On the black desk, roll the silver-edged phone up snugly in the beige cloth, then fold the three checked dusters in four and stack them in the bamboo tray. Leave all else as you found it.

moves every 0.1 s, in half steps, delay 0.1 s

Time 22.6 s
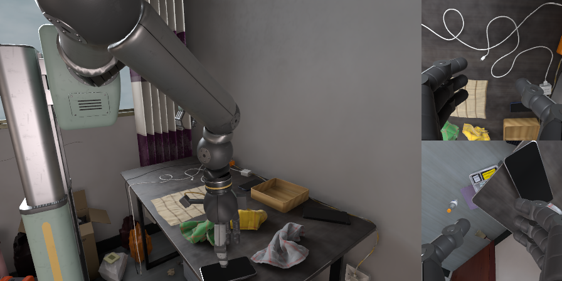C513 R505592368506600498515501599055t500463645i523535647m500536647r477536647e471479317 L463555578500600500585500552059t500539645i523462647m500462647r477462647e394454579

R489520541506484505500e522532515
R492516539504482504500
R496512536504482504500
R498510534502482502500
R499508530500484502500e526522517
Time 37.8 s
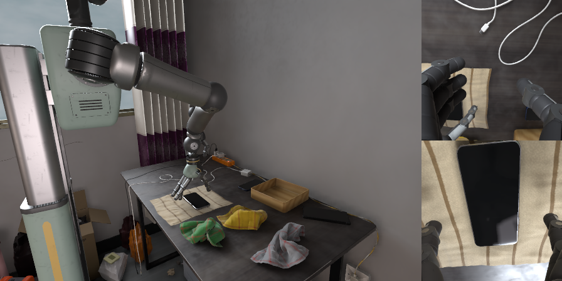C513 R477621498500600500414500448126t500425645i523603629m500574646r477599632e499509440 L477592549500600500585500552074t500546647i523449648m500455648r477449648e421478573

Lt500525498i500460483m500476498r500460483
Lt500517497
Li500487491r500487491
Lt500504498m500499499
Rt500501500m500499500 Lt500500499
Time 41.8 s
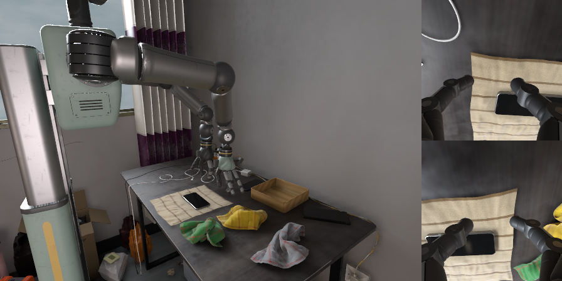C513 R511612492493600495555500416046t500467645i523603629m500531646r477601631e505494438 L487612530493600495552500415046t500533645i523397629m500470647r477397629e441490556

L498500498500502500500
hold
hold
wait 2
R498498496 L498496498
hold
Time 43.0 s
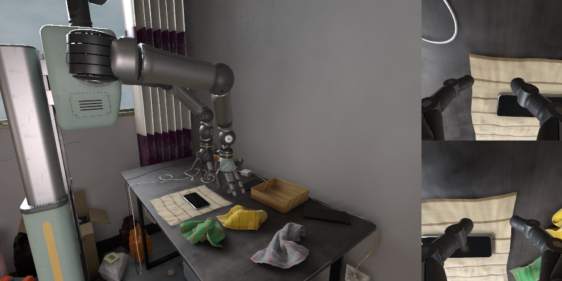C513 R511614492493600495557500418046t500467645i523603629m500531646r477601631e504495438 L487614530493600495551500414046t500533645i523397629m500470647r477397629e442492555

R502528498e489538505 L500528498e503532488
R500530498500496500500e487536509 L500528498e499540490
R500528500500496500500 L498528498
R500524500502496500500 L498524498
R498518498 L498520498
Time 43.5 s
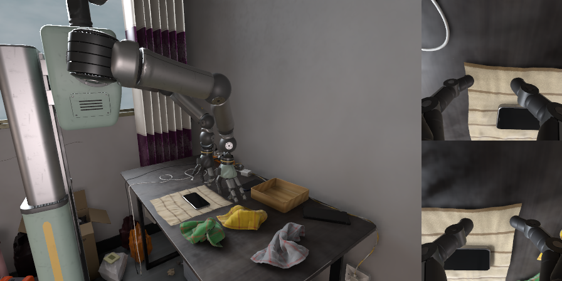C513 R512622493492600496560501420046t500467645i523603629m500531646r477601631e502503439 L487622529493600495550500414046t500533645i523397629m500470647r477397629e442499553

R500512498 L498514498
hold
R498500498 L498500498
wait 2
R498500498
R498502498 L498502498
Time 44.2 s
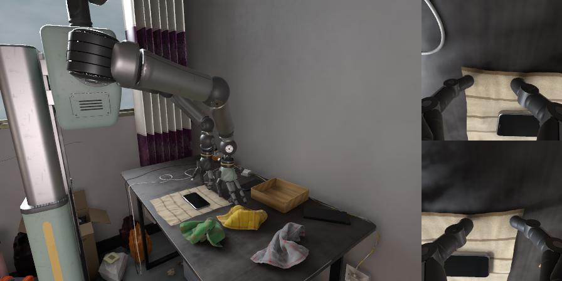C513 R512624493492600496561501420046t500467645i523603629m500531646r477601631e501505440 L487624529493600496550500414046t500533645i523397629m500470647r477397629e442501553

R496502498
R498502498 L498504500
R498504498
R498504498 L498502498
R496502498r500501499 L498502496
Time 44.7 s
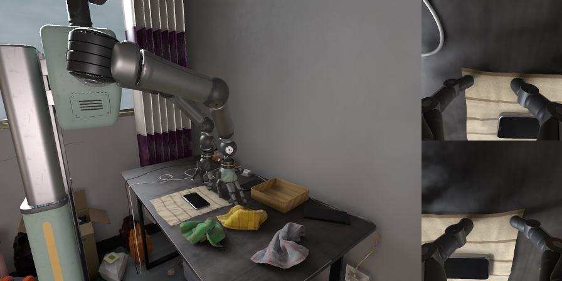C513 R512626493492600496561501420046t500467645i523603629m500531646r477601631e500506440 L487626529493600496550500414046t500533645i523397629m500470647r477397629e442501552

R496502500t500505499i500499501m500493499 L498504496t500495499i500502501m500507499r500502501
R494504501t500511498i500494505m500484497r500498502 L500502496t500498500i500501500m500501500r500501500
R494502501t500518495m500474492r500496504 L501502494t500496500m500504500
R496500502t500518495i500494505m500476492r500493505 L501502494t500495500i500498499m500504500r500498499
R498502500t500520494i500494505m500477491r500493505 L501502494m500504501
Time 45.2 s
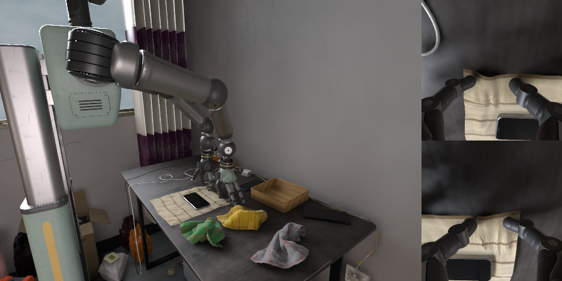C513 R511626493492600496561501420017t500478643i523598633m500513642r477598634e499506441 L487626528493600496550500414040t500531645i523398629m500472646r477398629e443502551

R496502502t500511498i500494505m500492499r500493505 Lt500495500m500504501
R496502502t500492505i500507494m500518509r500509493 L500502496t500495500m500504500
R496502502t500491505m500514509 L501502494t500495500m500504500
R496504502i500505496m500514506 L501502494t500495500m500504500
R494506501t500494503i500504496m500505503 L501502494t500496500m500504500
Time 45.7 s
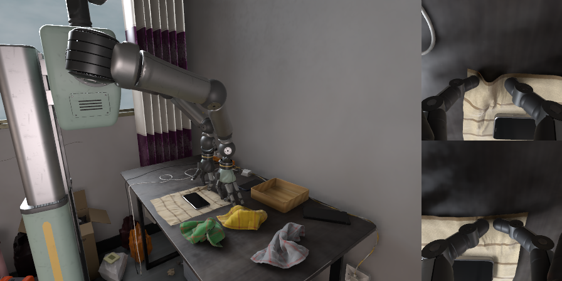C513 R511626494492600496560501420007t500486642i523599632m500511644r477600631e499507442 L488626527493600496550500414029t500524645i523397629m500478646r477397629e443502550

R494506501t500499502i500502498m500499501r500500499 L501502494t500496500m500504500
R494504503t500504499i500500499m500491497r500497502 L500504496t500496500m500504500
R492504503t500511496i500498502m500480491r500495504 L500504496t500496501m500504501
R492502503t500515494i500496503m500475487r500494505 L498502496t500496501
R494500501i500495504r500494505 L498502498t500496501m500504501
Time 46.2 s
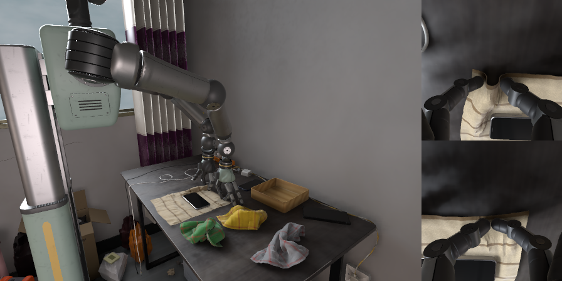C513 R510627495492600496561502420000t500491641i523596635m500504642r477599632e498507443 L489626526493600495550499414018t500519645i523397629m500483646r477397629e444502550

Rt500513495i500495504r500494505 L498502498t500495500m500505500
R498498498i500494504m500480489r500493505 L498498500500500500500t500494500m500505500
Rt500513494i500496502m500479488r500493504 Lt500494500m500505500
Ri500497502r500493504 Lt500494500m500505500
Ri500496502m500478488r500493504 Lt500494500m500505500
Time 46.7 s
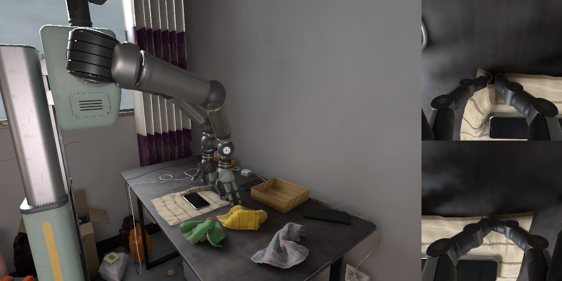C513 R509627495492600496561501420000t500492642i523588640m500504643r477588640e498507443 L489626526493600495550499414006t500513645i523397629m500489647r477397629e444502550

Ri500495503r500493504 Lt500494500m500505500
Rt500495503i500514489m500506504r500517488 Lt500493499m500506500
Rt500498503m500502503 Lt500493499m500506500
Rm500501503 Lt500497499m500508499
R498502498t500498502m500502502 Lt500489496i500501501m500513494r500501501
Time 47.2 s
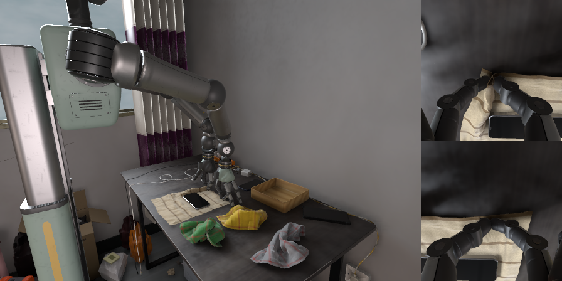C513 R509626495492600496561501420000t500491643i523598633m500505645r477599632e498506443 L489626526493600495550499414000t500510647i523397629m500492648r477397629e444502550

R498498498t500492502i500503498m500511502 L498502500t500481491i500504504m500524487r500504504
R498492498m500511501 Lt500477488i500508507m500529482r500508507
R500490496t500494501m500510501 Lt500479489m500528484
R502490496t500495500m500506500 Lt500480490i500507505m500527485r500507505
R503492494t500494500m500505500 Li500507505m500526486r500507505
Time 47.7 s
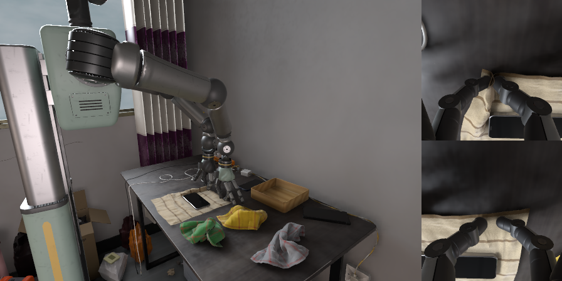C513 R510625495492600496561501420013t500484645i523603629m500515647r477603629e499505442 L489626526493600495550499414000t500510647i523404635m500493648r477404635e444502550

R505496493t500492500m500507500 Lt500481491m500525486
R505498491t500490500m500509500 Li500507504r500507504
R505498491t500489500m500511500 Li500506504m500524487r500506504
R505498491t500490500m500509500 Lt500482491i500506504r500506504
R505500491m500506500 Li500505503r500505503
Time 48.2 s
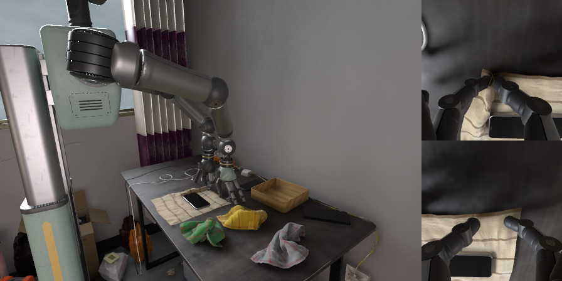C513 R511624493492600496561501420036t500473645i523603629m500526647r477603629e501505440 L489626526493600495550499414000t500510647i523413641m500493648r477413641e444502550

R503500492 Li500502501r500502501
R500500496
Li500501500r500501500
R498500500
R498502500 Li500502501r500502501
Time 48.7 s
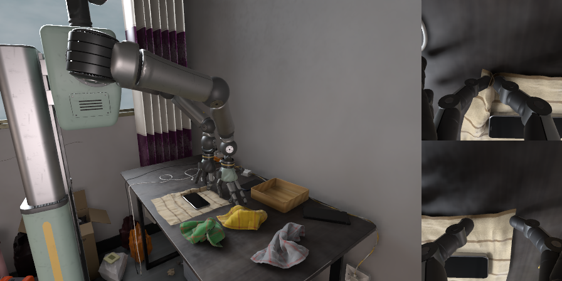C513 R512625492492600496561501420045t500468645i523603629m500530647r477603629e501505440 L489626526493600495550499414000t500510647i523417643m500493648r477417643e444502550

R498502498 Li500503501r500503501
R498502498
Li500503501r500503501
Li500502501r500502501
hold
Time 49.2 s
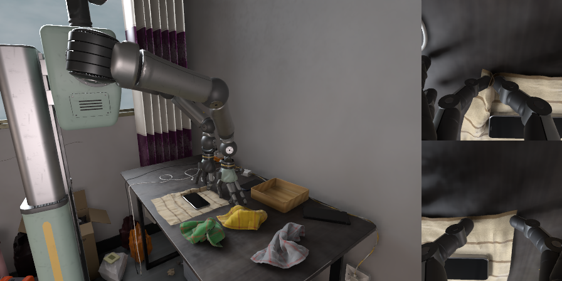C513 R512626492492600496561501420045t500468645i523603629m500531647r477603629e500505440 L489626526493600495550499414000t500510647i523422645m500493648r477422645e444502550

hold
R498500498
R498502498
R498504498m500501500
Rm500501500
R498504498500500500500m500501500
R498504498
hold
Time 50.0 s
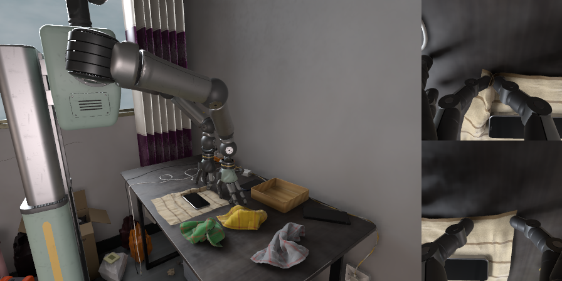C513 R512626492493600496561501420045t500468645i523603629m500531646r477603629e500506441 L489626526493600495550499414000t500510647i523422645m500493648r477422645e444502550

R498504498
hold
Rm500501501
hold
Rt500499499
hold
R496504498498500500500
R496504496496500498500
R494504495
Rt500500501
Rm500502501
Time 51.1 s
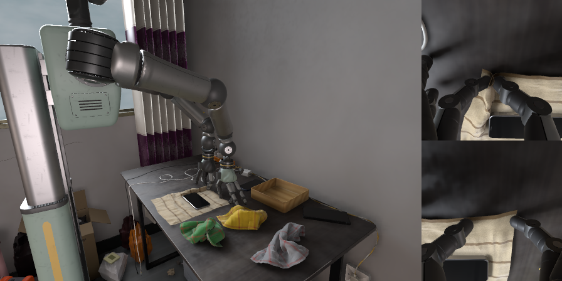C513 R512626492494600494561499420046t500467644i523603629m500531646r477603629e499506442 L489626526493600495550499414000t500510646i523422645m500493648r477422645e444502550

Rt500499501
R496504498t500502501m500498501
R494506499t500504500i500499501m500492499r500499501
R494504499t500510498i500496504m500484496r500496503
R494504499t500514497i500494505m500478494r500493506
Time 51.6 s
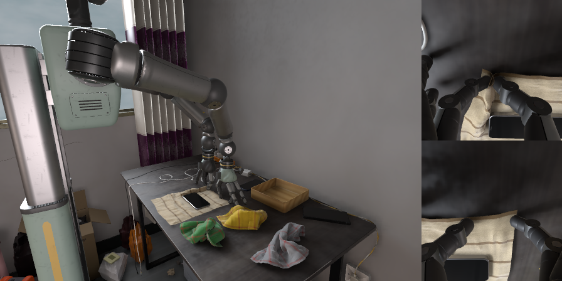C513 R512626493494600494561499420036t500470644i523602630m500524646r477601630e499506442 L489626526493600495550499414000t500510646i523422645m500493648r477422645e444502550

R494504499t500514497i500493506m500482495r500493505
R496504500t500513497i500494505m500488497r500494505
R496504498498500498500t500510498i500494505m500496500r500494505
R496502500t500495502i500506494m500510505r500508494
R496502498t500497503i500508493
